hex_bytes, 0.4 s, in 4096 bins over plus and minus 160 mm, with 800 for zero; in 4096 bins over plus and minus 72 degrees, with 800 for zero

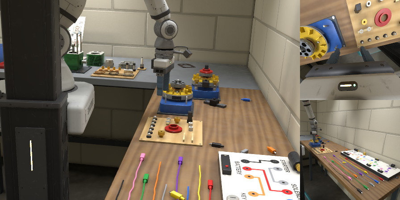R 63 373 1403, 0 100 1, -32 1 -95, 66. Base. Camera 473, 1 28 96, 100 -4 0

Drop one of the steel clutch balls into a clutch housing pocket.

7B1A35977800800800658800800800
